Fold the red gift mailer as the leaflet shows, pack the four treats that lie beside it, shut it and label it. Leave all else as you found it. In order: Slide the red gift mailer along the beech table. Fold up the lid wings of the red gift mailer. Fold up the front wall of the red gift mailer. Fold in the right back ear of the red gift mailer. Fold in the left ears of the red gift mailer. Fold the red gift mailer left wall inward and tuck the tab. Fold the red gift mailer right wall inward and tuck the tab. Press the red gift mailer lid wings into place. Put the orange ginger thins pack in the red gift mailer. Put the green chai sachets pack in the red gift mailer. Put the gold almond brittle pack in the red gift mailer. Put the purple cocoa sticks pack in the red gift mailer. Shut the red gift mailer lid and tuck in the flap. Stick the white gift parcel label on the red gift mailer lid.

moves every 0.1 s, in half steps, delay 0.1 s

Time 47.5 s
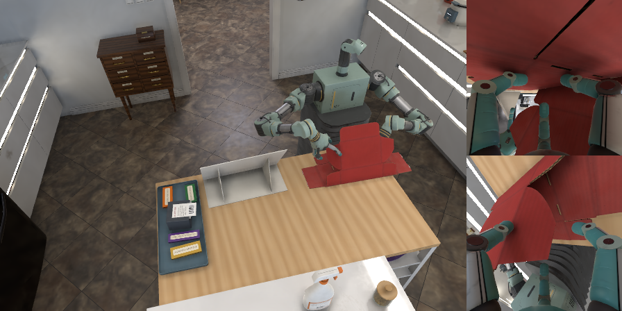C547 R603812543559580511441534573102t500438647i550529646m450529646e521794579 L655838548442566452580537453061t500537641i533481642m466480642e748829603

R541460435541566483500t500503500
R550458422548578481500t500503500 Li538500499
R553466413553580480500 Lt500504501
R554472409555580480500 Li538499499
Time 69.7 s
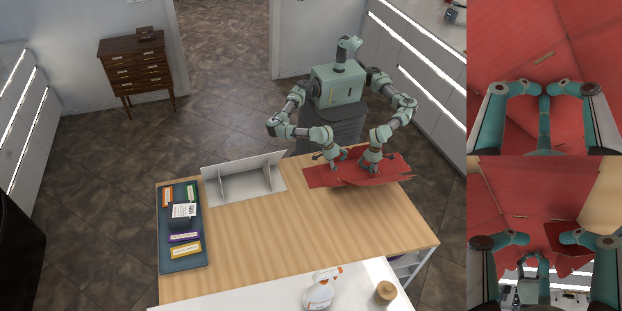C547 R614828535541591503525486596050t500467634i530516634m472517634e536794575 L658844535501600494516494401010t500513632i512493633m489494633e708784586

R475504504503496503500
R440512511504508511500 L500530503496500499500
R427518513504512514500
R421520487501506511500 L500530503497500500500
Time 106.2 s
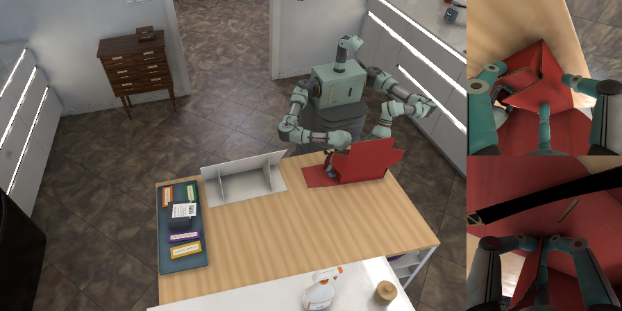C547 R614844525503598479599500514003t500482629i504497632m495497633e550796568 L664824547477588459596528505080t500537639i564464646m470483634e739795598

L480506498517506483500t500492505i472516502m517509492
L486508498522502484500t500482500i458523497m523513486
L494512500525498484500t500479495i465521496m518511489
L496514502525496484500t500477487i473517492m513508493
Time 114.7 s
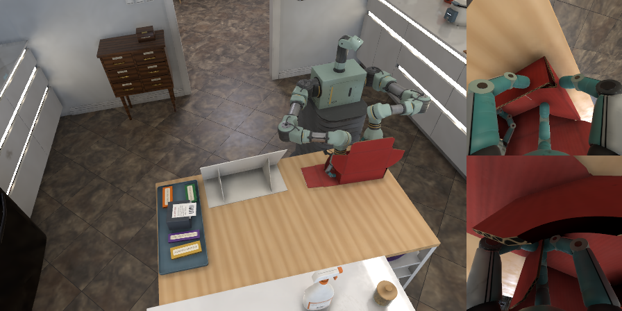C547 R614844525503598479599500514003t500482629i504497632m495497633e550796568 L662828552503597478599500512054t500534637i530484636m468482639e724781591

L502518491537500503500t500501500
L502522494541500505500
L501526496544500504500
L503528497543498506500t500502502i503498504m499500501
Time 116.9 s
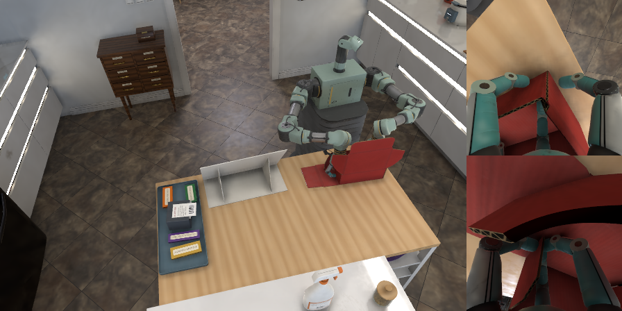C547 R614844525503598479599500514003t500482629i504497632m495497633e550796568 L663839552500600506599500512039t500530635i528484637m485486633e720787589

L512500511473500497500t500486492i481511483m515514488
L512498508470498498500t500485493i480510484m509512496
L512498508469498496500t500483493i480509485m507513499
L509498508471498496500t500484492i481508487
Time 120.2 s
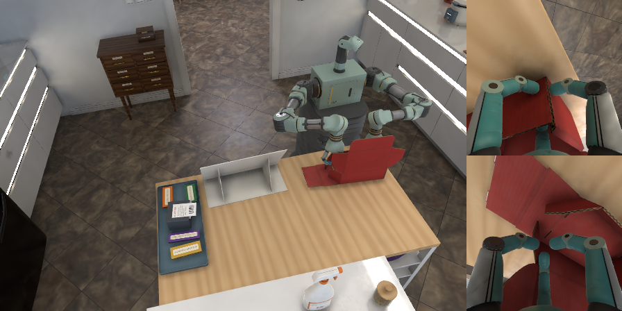C547 R606822529502598479598502519020t500482632i516509633m485509633e544781571 L665839553503597477599500512012t500517630i517493630m499494627e729788593

Lt501488489i487503495
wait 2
Lt501488489i487502496m506512493
R524494506504498496500t500504500i496498500m505497499 Lt501491491i491500498m503511495
R567486509509494487500 Lt500493493i493499499m501510497
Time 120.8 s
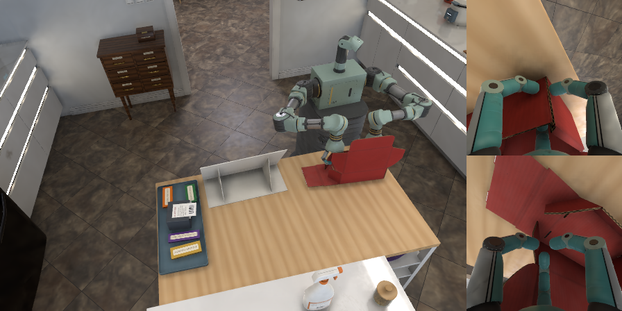C547 R606822529502598479598502519020t500482632i516509633m485509633e544781571 L665839553503597477599500512012t500517630i517493631m499494627e729788593

R607478512514490481500t500504500i496498500m505497500 Lt500494494i494498499m500509498
R630474513517488475500t500504500i496498500m504498500 Lt500495495i495497499m499508499
R637474514518486473500t500504500i496498500m504498500 Lt500495496i496497499m498507500
R638476515517486472500t500504500i496498500m504498500 Lt500496497i497497500m498507500
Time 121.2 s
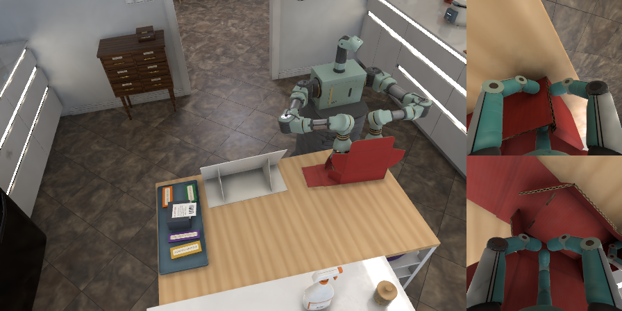C547 R620820531511598486597492523009t500487632i512507633m490506633e553782567 L665839553503597477599500512012t500517630i517493631m499495627e729788593

R638482513515486474500t500504500i496497500m504498500 Lm498507500
R638490510513488474500t500504500i496497500m504498500 Lm497507501
R639496505510488474500t500504500i495497500m503498500 Lt500496498
R639502503508490473500t500501500i498499499m501499499 Lt500497498
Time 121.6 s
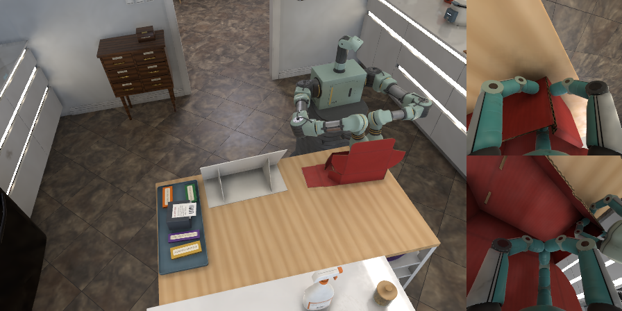C547 R643816533527596497592475529000t500491633i508504633m494504633e568784563 L665839553503597477599500512012t500518629i517492631m498495627e729788593

R628510501507492474500t500503498i495498496m505497496 Lt500493497i495500499m500508501
R603524501503494479500m505497496
R569528500502496486500m505497497
R537522501 L501504501500500500500t500494497i495501499
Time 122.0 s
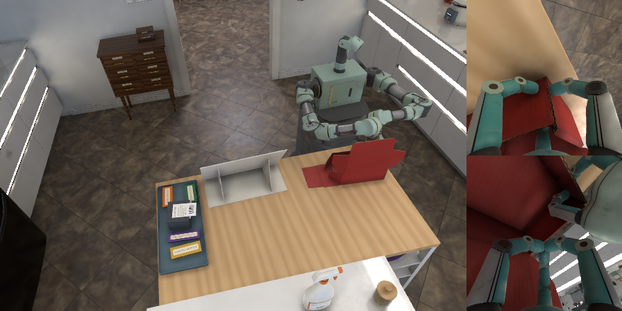C547 R665818533540592503586461532000t500492633i507504633m494503633e584789561 L666839553503597477599500512012t500517630i517491632m498495628e729788593

hold
R503500503500500497500
hold
hold
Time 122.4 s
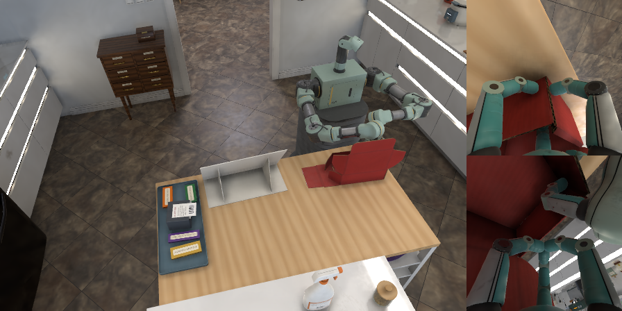C547 R670821533543590504585458533000t500492633i507504633m494503634e587793561 L666839553503597477599500512012t500517631i517491633m498495629e729788593

R500508503500498500500 Li496502498m500507499
R501518501500496500500
R501524501
R500524503m505498497
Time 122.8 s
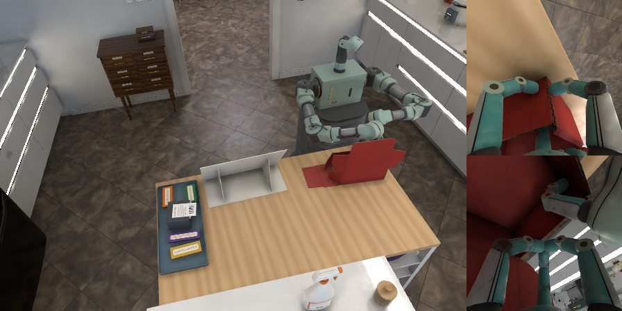C547 R670822533544590505584458534000t500492633i507504633m494503634e586794561 L666839553503597477599500512012t500517631i517491633m499495629e729788593

R500522503
R499522504t500505497i492495494m508495494
R499524501t500511493i485490487m516490486
R499526501t500516488i478486478m522486477
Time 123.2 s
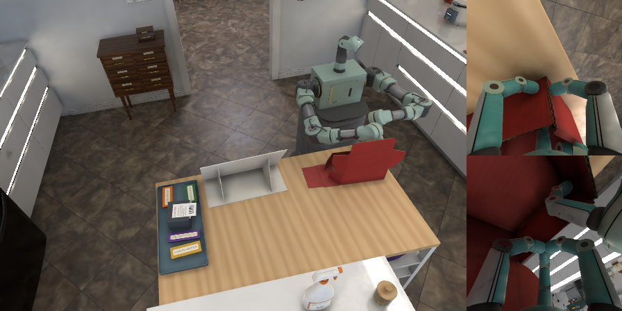C547 R670824533544590505584457534000t500493631i506505632m494504633e586795561 L666839553503597477599500512011t500517630i517491632m498496629e729788593

R499528501t500515489i480486480m521486479
R500530503t500512492i483487485m518488484
R500530503t500509494i486489488m515489487
Rt500507496i489490492m512491491 Li496503498m501505499
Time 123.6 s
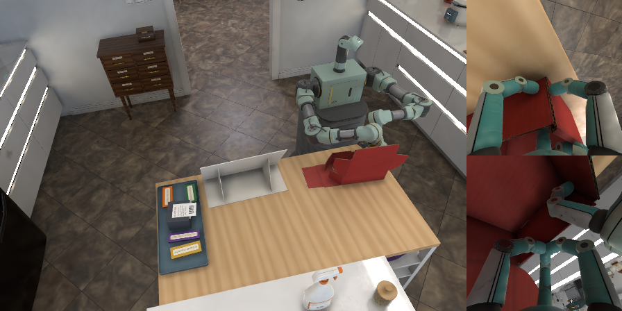C547 R670825533544589504583457535000t500495631i505506632m495505632e585796561 L666839553503597477599500512011t500517630i517491632m498496629e729788593

Rt500504498i492492495m509493494
Rt500502500i495494498m506494497 L501502501
hold
hold
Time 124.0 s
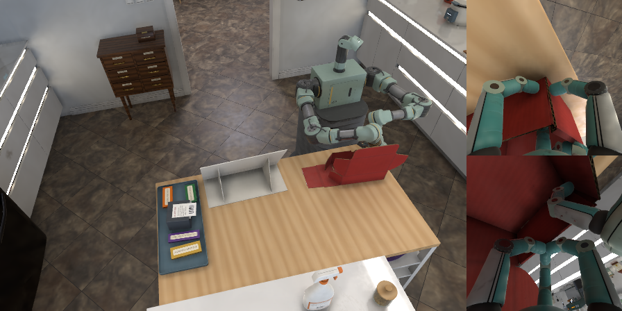C547 R670825533545589504583457535000t500495630i505506631m495505632e585796561 L666840553503597477599500512011t500517630i517492632m499496629e729789593

Rt500503499i494493496m507494496
R501530501500500503500i493493496m508493496 Lt500495498m501506497
R500532503t500504498i493492495m509493495
R500536503
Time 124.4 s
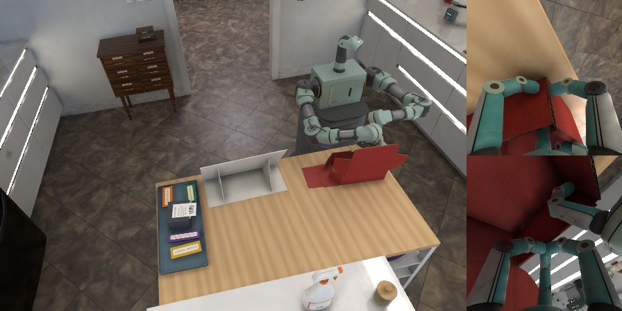C547 R670825533545589504583457535000t500495630i505506631m494505632e585796561 L666840553503597477599500512011t500517630i517492632m499496630e729789593

R500538503t500505498i491491494m510492494
R500538503
R500538503t500506498i490490494m511491493
Rt500506497i489490493m512490492
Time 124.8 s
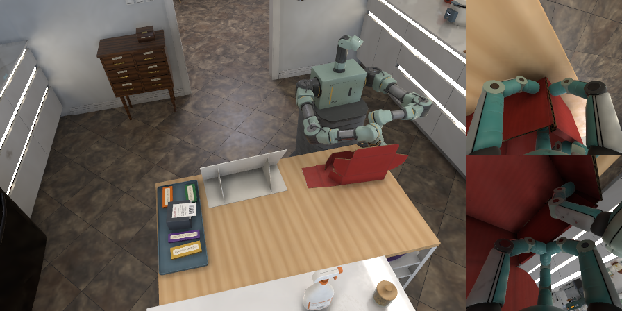C547 R669825533545589503583457536000t500495630i505507631m494506631e585796561 L666840554503597477599500512011t500517630i517492632m499496630e729789593

hold
Rt500507496i488489491m513490491 Li496501498m502506496
Ri487489491m514489490
hold
R500540503t500508495i486488490m515489489
R500544503t500509495i486488489m516488488
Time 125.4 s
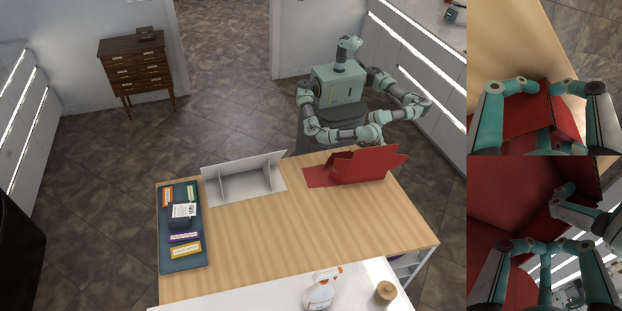C547 R669825533545589503583457536000t500495630i505507631m494506631e585796561 L666840554503597477599500512011t500517630i517492632m498496629e729789593

R499546501t500509494i485487488
R499548501m517487487
Rt500510493i484487487m518487486
Lm503506495
Rt500511493i483486486m519486485
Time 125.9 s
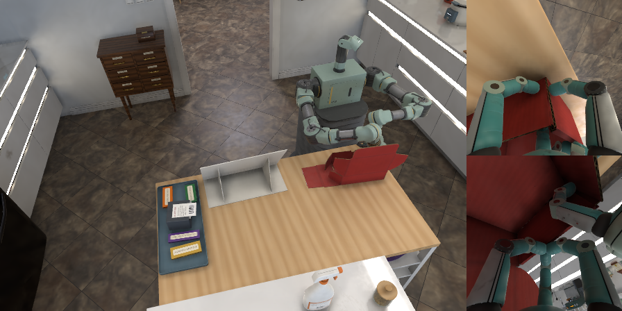C547 R669825533545589503583457536000t500496630i505507631m494506631e585797561 L666840554503597477599500512011t500516630i516492632m498495629e729789593

R500548503i482485485m519486484
hold
Rt500512492i481485484m520485483
Rt500512491i481485483m521485482
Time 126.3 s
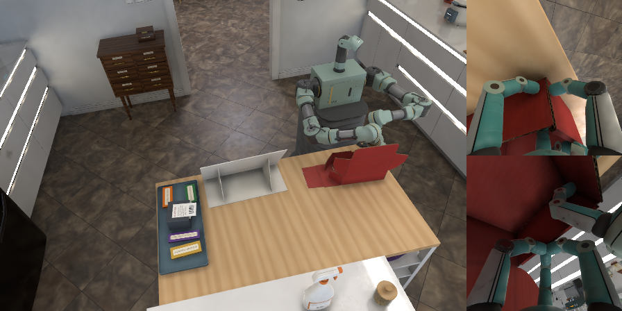C547 R669825533545589503583457536000t500496630i505507631m494506631e585797561 L666840554503597477599500512011t500516630i516492632m498495629e729789593

R500542503t500511492i481486484m520485483
R501520501t500504496i489490491m512490490
R503498503t500493501i502498499m499498499e517500499
R503474503t500486504i510502502m491503502e517484499 Lt500496499m504506495
R495454503500502503500m490504502
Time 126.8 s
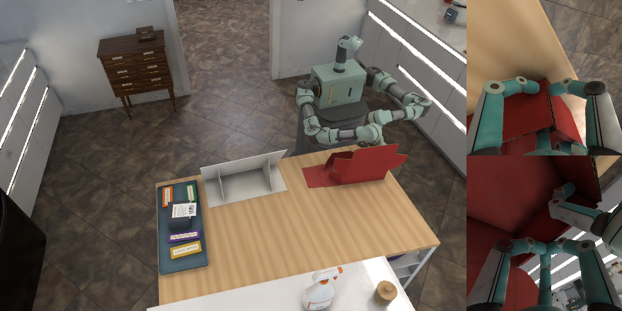C547 R670825533544590504583458535000t500494629i505506630m494505630e585796561 L666840554503597477599500512011t500516630i516492632m498495629e729789593

R468440506498504506500t500489503
R434444508494506510500t500497500i504501501
R399458509492508515500
R377472509491510519500 L499500504
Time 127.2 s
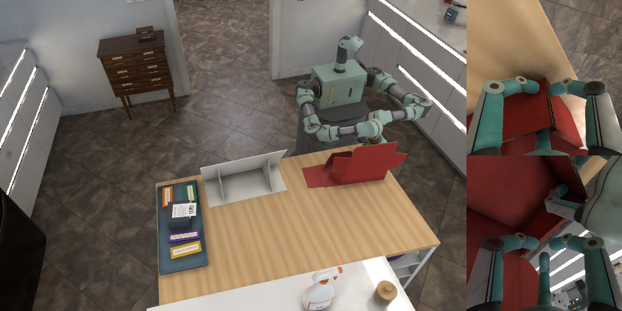C547 R666818533541591503585461534020t500481633i515509632m485509632e583791561 L666840553503597477599500512011t500516630i517492632m499495629e729788593

R367480508491510522500t500501500 L502500507
R364484508493512523500 L506502511
R364488506496512523500 L509502514500498500500
R364492500500512521500 L512502513
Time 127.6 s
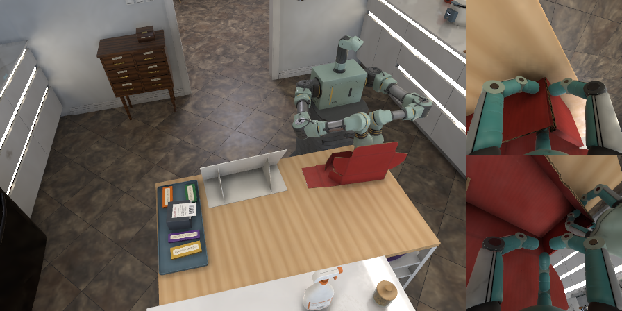C547 R644814534531595496591472531020t500482633i516509633m484509632e567785563 L666840554503597477599500512011t500516630i517492632m499495629e729788593

R365500496503512521500 L514502515
R365502490506512521500 L512502513500498500500
R366506489506512521500
R366506486507512519500
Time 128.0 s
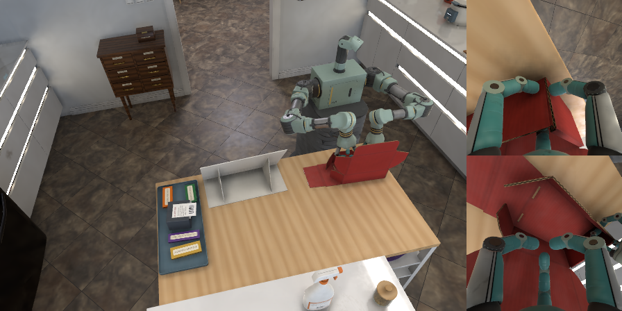C547 R621814533519598494596483524020t500482633i516509633m484509632e552781568 L668840556503597477599500513011t500516630i517492632m499495629e731788594

R367510487508512521500
R370516487508512521500
R382536489507512519500
R402560491505510515500
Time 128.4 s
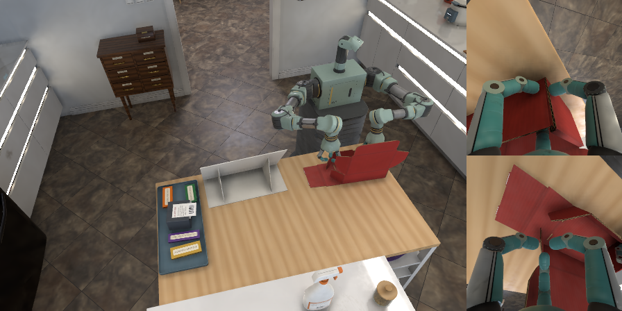C547 R598816530508600497598493517020t500482633i516509633m484509632e541777574 L668840556503597477599500514011t500516630i517492632m498495629e732788594

R433588494504506511500
R464606498
R486614501
R497608503
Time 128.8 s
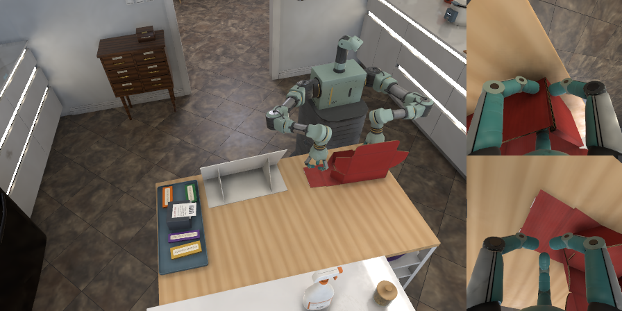C547 R585829529501600500599499512020t500482633i516509633m484509632e535783577 L668840556503597477599500514011t500516630i517492632m498495629e732789594

R500584503
R503558503
R503528503
hold
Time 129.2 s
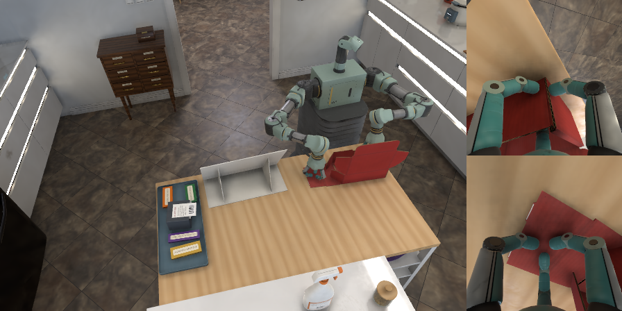C547 R584845528500600500599500512020t500482632i516509632m484509632e533792577 L668840556503597477599500514011t500516630i517492632m498495629e732789594

Ri500501501m500500501
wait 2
Rt500502500i497499499m503498499 L501498501
Rt500503499i495498498m505497498
hold
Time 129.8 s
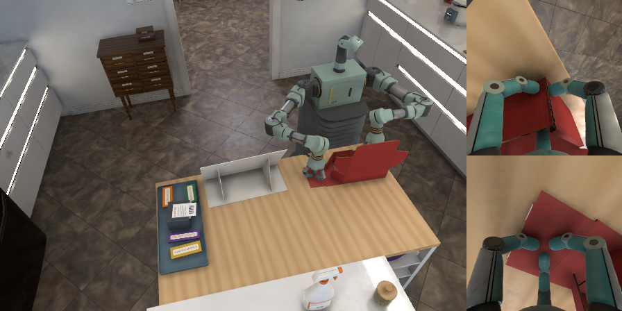C547 R584845529500600499599500512017t500483631i514508631m485508631e533792577 L668840556503597477599500514011t500516630i517492632m498495629e732789594

hold
Rt500501501
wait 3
L501500501503500500500t500498499i496501498m504506495
Rt500499502i501500501m499500501 L501500501507500501500t500499499i498500499m502502498
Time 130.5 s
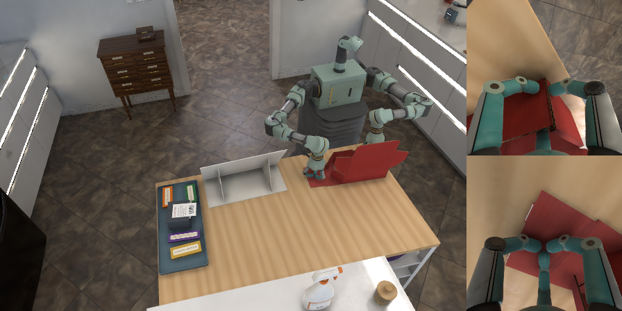C547 R584845528500600499599500512010t500486629i511506629m489506629e533792577 L668840556503597477599500514011t500516630i517492632m498495629e731788594

Rt500498502i502501502m498501502 L503500500510500501500t500501500i501500500m499500500
L501498499511500502500t500502500i502499500m498499500
Ri503502502m497502502 L500498500511502502500t500503500i503498500m497499500
Rt500497503i503502503 L500496500510502504500t500504500i504498500m496498500
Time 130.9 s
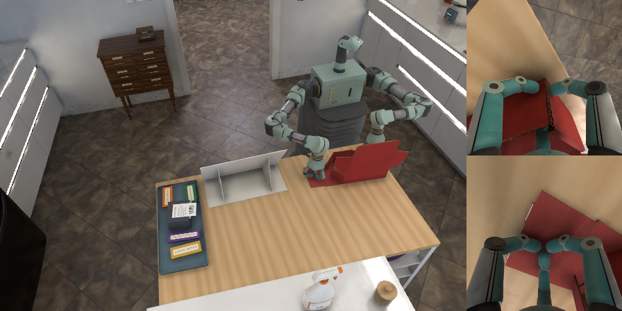C547 R584845528500600499599500512010t500486629i511506629m489506629e533792577 L668840556503599483599499514014t500518630i518492632m498493629e731788594

Rm497502503 L500496500509502502500t500511502i509494500m481492502
Ri504502503 L500496500510500501500t500508502i506495500m478492503
Rm497502503 L499496499510500501500i503497500m483494503
L499492499511500502500m492498502
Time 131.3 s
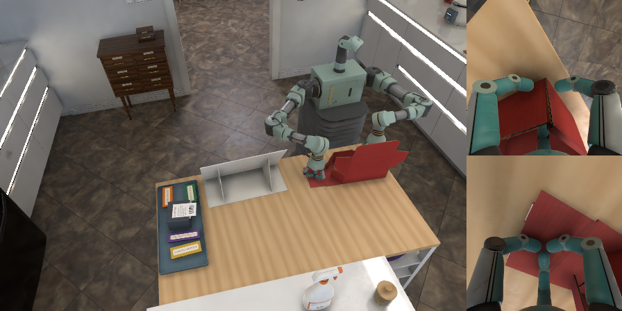C547 R584845528500600499599500512011t500485630i511506629m489506630e533792577 L668840556502599489599500513037t500527632i525487632m481487631e730788593

L500470500t500501501
L501442501
L499414501503500500500
L494402498501502499500
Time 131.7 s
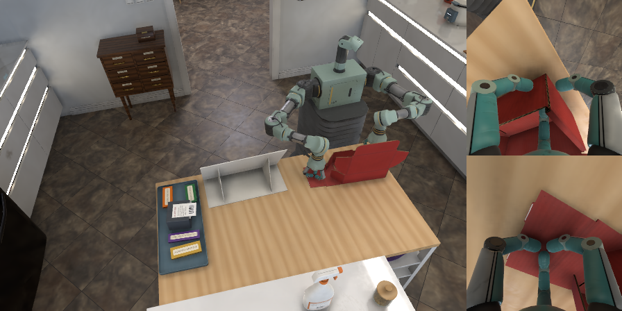C547 R584845528500600500599500512011t500485630i511506629m489506630e533792577 L668834556501600493599500513040t500528633i524486632m476486632e729785593

L477412477503508500500
L456430453504518501500
Rm497502503 L433458428507526501500
L418484412508532499500
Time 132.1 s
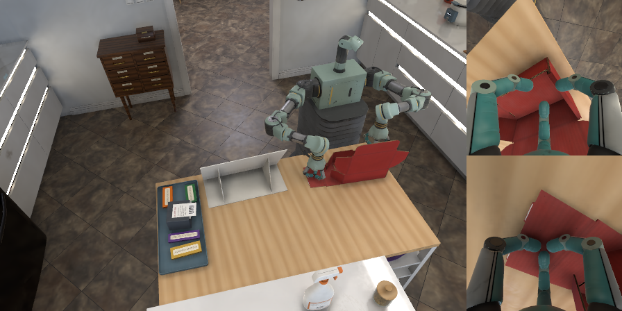C547 R584845528500600499599500512011t500485630i512506630m488506630e533792577 L663821551500600495600500507040t500528633i524486632m476486632e723774592

L416516410507532498500
L428544421506530500500
L453578448
L477602475
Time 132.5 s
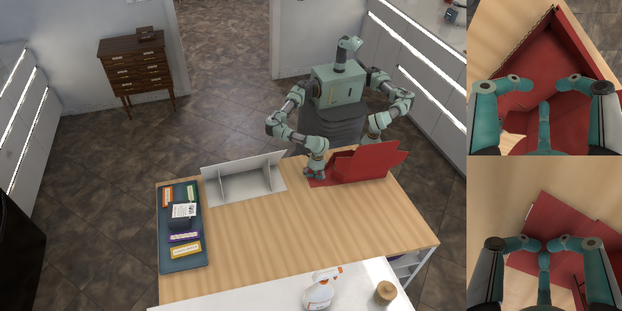C547 R584845528500600499599500512011t500486630i512507630m488506630e533792577 L650823537501600501599500489040t500528633i524486632m476486632e701772587

L495614493497504500500
L501612501
L503596503
L500574503
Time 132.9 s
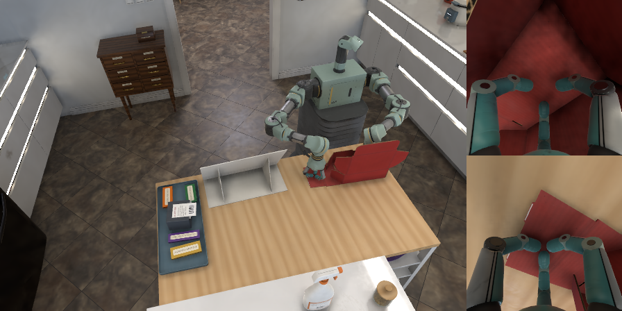C547 R584845528500600499599500512011t500485630i512506630m488506630e533792577 L648842535501600500599500486040t500528633i524486632m476486632e698783585

L501544501
Li500499502
Li501499503m499500502
L503534503t500498501i498500501m502501501
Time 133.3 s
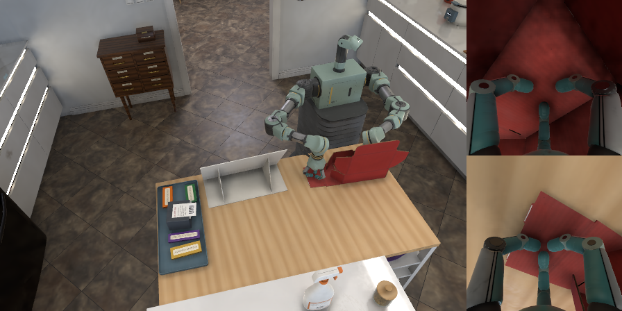C547 R584845529500600499599500512013t500485630i512507630m487506631e533792577 L648845535500600498599499486040t500528630i524487630m476486630e698787585

Lt500496500i495502500m505503499
Lt500493499i492504498m508505497
R500484500t500494505i506503505m495504505 Li492504499m508505498
R500442500t500480512i518511512m481512512
R503398497t500463515i535520515m465521515 Lt500499503i499501502m501501502
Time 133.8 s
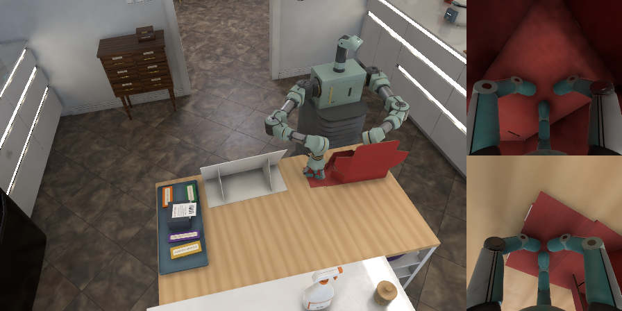C547 R584845529500600499599500512014t500484631i513507631m487507631e533792577 L649846535501600499599499486027t500523627i518489627m483489627e698788585

R507368495500500497500t500458511i537522511m462522511 Lt500502505i502499504m498499504
R519368482502500491500t500468505i528517505m472516505 Lt500503505i503498505m496498505
R536382460502500483500 Lt500504505i504497505m495497505
R554408433503500479500t500494499 Li505497505m494497505
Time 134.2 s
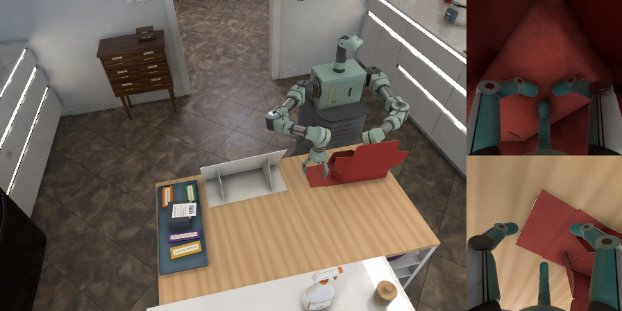C547 R585827528502600500599498512103t500440648i551530647m448530647e535782576 L648846535501600499599499486024t500522627i517491626m484491627e698788585

R567440412502500480500 Lt500505505
R577468424502500486500m499501499 Li506496505m493496505
R581486462i501500500
R573494514 Li506496506
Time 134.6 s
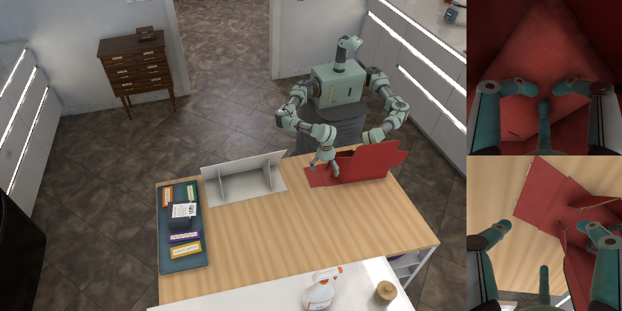C547 R595815516513599502598487512115t500434647i556533647m443533647e549775570 L648846535501600499599499486024t500522627i517491626m484491627e698788585

R553494558 Lt500506506i507496506
R536492580
R534490586
R543490575 Lm493496506
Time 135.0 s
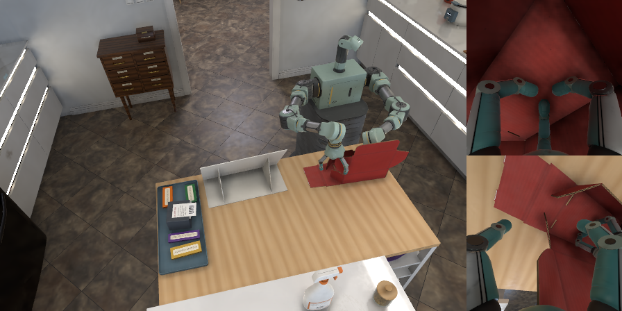C547 R605814521514599501598486512116t500434647i557533647m443533646e551776569 L648846535501600499599499486024t500522627i517491626m484491627e698788585

R552490559
R531490538m502503501
R484490515m506510501
R439488497m509515501
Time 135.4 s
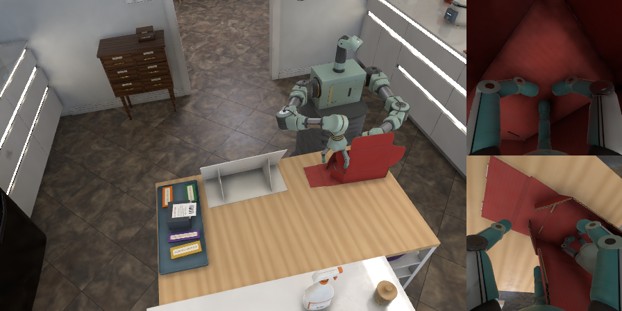C547 R610813531514599501599486509117t500434647i557533647m436521645e549777570 L648846535501600499599499487024t500522627i517491626m484491627e698788585

R406488476m510515501
R406498473m510509501
R427518481m506504500
R451534495500498497500m500498500
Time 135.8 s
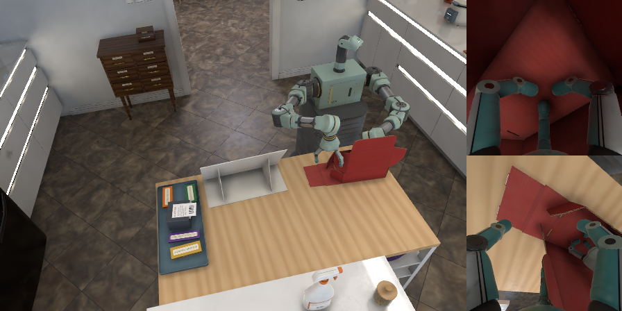C547 R598811529514599502598486511116t500434647i557533647m444536647e542775573 L648846535500600498599499486025t500522627i517491627m484490627e698788585

R469544505m498496500
R478546507501500496500m497496500
R483546507
R493546505500500497500
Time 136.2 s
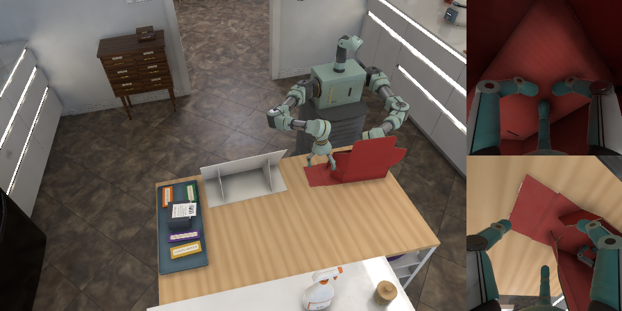C547 R591818529516599502598484512115t500434647i557533647m444534647e536780576 L648846535500600499599499486025t500522627i517491627m484490627e698788585

R500542503
R507542501
R510540501
R510540501
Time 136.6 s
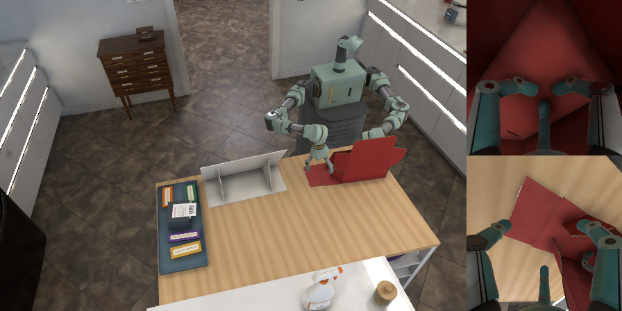C547 R590825529517599502598483512115t500434647i557533647m443533647e534785577 L648846535501600499599499486025t500522627i517491627m484490627e698788585

R511540502
R527532503
R556520506
R580508509
